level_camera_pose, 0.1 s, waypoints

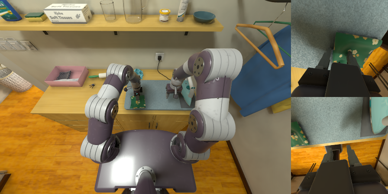R 188 607 394, 0 100 1, 100 0 5, 46. L -72 743 478, 1 100 -4, 8 -4 -100, 52. Base. Head 0 57. Camera 1677, 0 84 54, 100 0 0
R547652349500600501600500505046 L482686370501600496508496400052 B500500500 E500500

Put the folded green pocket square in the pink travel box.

R547652349501600500600499506046 E500499
